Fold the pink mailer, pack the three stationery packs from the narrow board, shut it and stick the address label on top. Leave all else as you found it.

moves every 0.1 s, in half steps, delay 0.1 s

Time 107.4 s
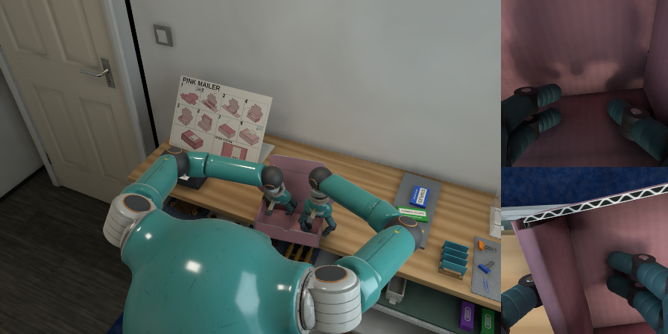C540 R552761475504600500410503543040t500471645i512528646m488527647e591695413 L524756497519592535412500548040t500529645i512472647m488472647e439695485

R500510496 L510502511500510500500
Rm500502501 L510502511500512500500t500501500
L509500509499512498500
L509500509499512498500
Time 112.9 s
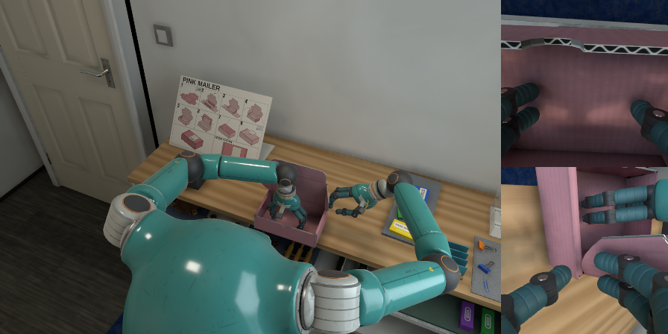C540 R565739480436571529435430529020t500480645i512516646m488519647e605701389 L529761485508599510409503542079t500549645i512454646m488452647e449697482

R441502515i500505501 Li500484500
R449502533i500501500m500504501 Li500483500
R470500545m500505501
R493500547i500499500m500505501 Li500483500
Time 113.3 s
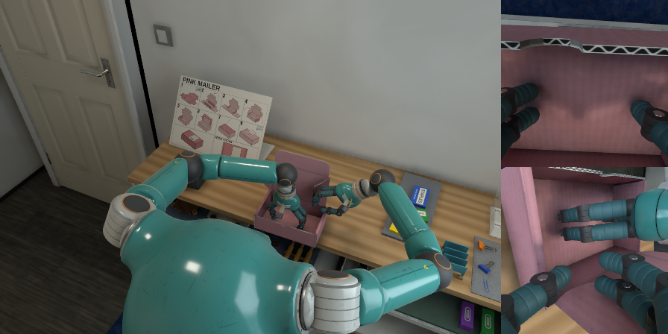C540 R554739483435571529436429529021t500480645i512520647m488516646e603703392 L529761485508599510409503542079t500549645i512453646m488452647e449697482

R508500545m500505501
R511502532
R506502517 Li500483500
R503502492
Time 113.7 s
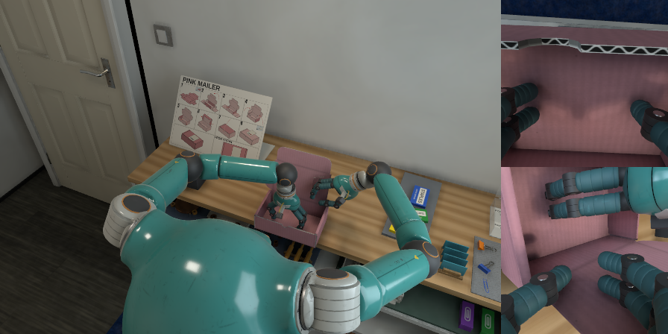C540 R554739491435571528436429529022t500480645i512519647m488519647e599702400 L529761486508599510409503542079t500549645i512453646m488452647e449697482

R500500467
R501502446e533500447 Li500483499
R505502431
R510502431 Li500483499
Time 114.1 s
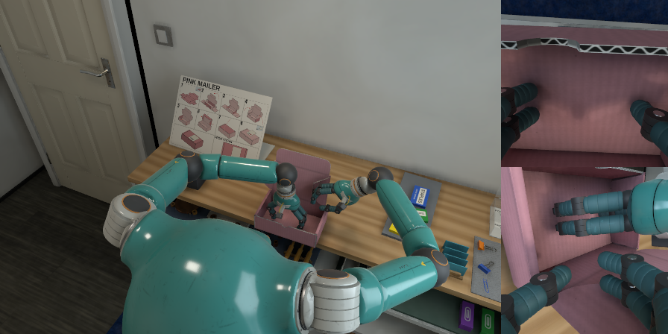C540 R554739485436571529435429529023t500480645i512519647m488521647e602702394 L529761486508599510409503542079t500549645i512452646m488452647e449697482

R510502442
R508502465m500499500 Lt500500501
R504502485m500498499 Li500491500
Lt500497501i500504501m500502500
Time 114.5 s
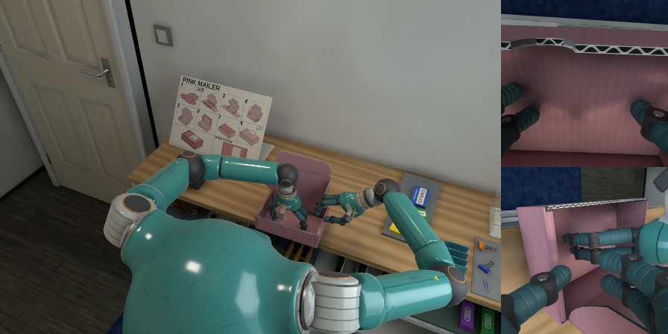C540 R556739472436571529435429529023t500480645i512519647m488521647e608702382 L529761485507599510409502542085t500549645i512440646m488452647e450697482

Lt500491500i500512502m500506500
Rm500499500 Lt500484499i500518502m500512500
Lt500477497i500524501m500515499
Lt500481498i500522501m500511499
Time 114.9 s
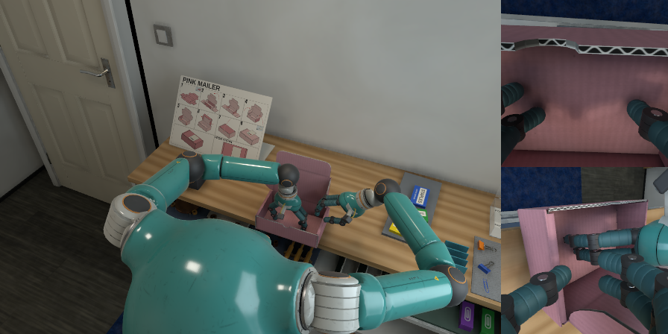C540 R556739472435571529435429529023t500480645i512519647m488519646e608702382 L530761485507599511409502542075t500543645i512442646m488460647e451697482

R501502502 Lt500493500i500523501m500503500
R501502502 Lt500506501i500517501m500495500
Lt500510502i500514501m500492501
Lt500512501i500509501m500491500
